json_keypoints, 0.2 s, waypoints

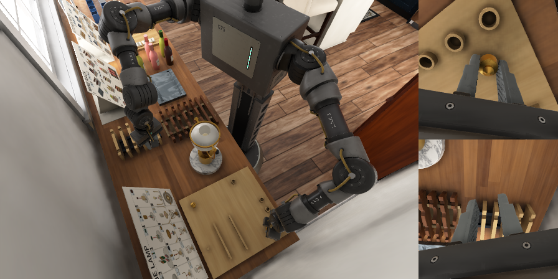R 560 -51 273, 0 0 -100, 100 -3 0, 27. L 437 519 35, 0 0 -100, 91 42 0, 24. Base. Camera 720 412 1079, -36 -33 -87, -68 74 0
{"right": {"points": [560.0, -50.4, 392.6, 536.4, -50.1, 272.6, 583.9, -51.4, 272.6]}, "left": {"points": [436.8, 518.6, 154.7, 456.9, 527.8, 34.8, 417.0, 509.5, 34.7]}, "base": [0.0, 0.0, 0.000]}

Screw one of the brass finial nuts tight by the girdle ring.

{"right": {"points": [559.6, -50.7, 392.8, 536.1, -50.3, 272.7, 583.5, -51.6, 272.8]}, "left": {"points": [441.7, 506.5, 192.4, 451.1, 510.8, 72.4, 432.4, 502.3, 72.4]}, "base": [-0.2, 0.0, 0.000]}
